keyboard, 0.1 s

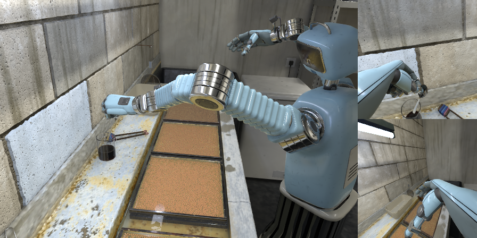R 266 209 1200, -72 67 -17, -27 -5 96, 108, tips 16 23 126, 25 155 127, 7 155 127, -11 156 122, -28 156 103. L -245 429 955, -17 82 55, 97 24 -6, 0, tips 19 -77 126, 20 -90 127, 7 -67 80, -10 -65 56, -22 -63 50. Camera 612, 2 42 91, 100 -4 0

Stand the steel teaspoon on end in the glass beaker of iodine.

L> a2 f14 s5 thumb 1 2 1 index 0 -2 1
